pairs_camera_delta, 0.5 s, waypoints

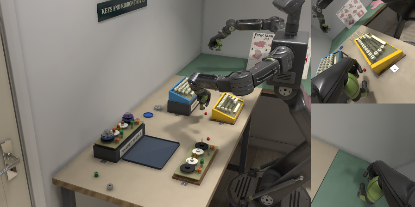R 416 -371 2493, -1 91 42, -74 -28 61, 9, tips 17 30 106, 18 65 108, 6 43 74, -10 40 66, -22 39 59. L 262 27 1888, 1 91 41, -49 36 -79, 14, tips 17 -27 107, 17 -67 108, 6 -43 74, -10 -40 66, -22 -39 60. Base. Camera 1687, 0 -91 -41

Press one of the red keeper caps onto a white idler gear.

R: position x=+0 y=+0 z=+0 grip=+1 thumb thumb_x=+0 thumb_y=+0 thumb_z=+0 index index_x=+0 index_y=+0 index_z=+0 middle middle_x=+0 middle_y=+0 middle_z=+0 ring ring_x=+0 ring_y=+1 ring_z=-1 little little_x=+1 little_y=+0 little_z=+0 | L: position x=+11 y=+13 z=+78 rotation rx=-0.1 ry=+3.3 rz=+1.8 grip=+1 index index_x=+0 index_y=+0 index_z=+0 middle middle_x=+0 middle_y=+0 middle_z=+0 ring ring_x=+0 ring_y=+0 ring_z=+0 little little_x=+1 little_y=+0 little_z=-1 | base forward=+0 left=+0 turn_left=+0.0
